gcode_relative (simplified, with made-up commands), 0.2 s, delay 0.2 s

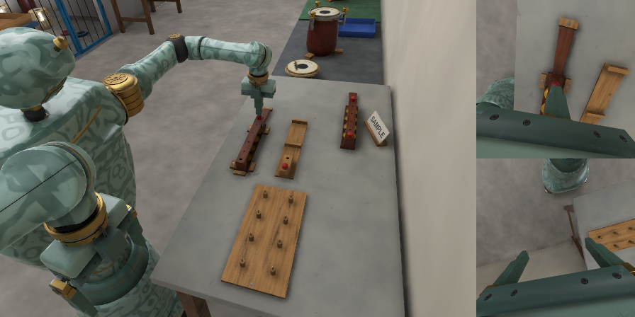R 411 -181 272, 0 0 -100, 0 100 0, 110. L 383 566 80, -1 1 -100, 100 6 -1, 0. Base. Camera 706 -316 713, -32 66 -68, 92 37 -7

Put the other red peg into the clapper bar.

T2 G91 G1 X27.8 Y-36.5 Z0.9 A0.0 B0.0 C0.0 S36.0
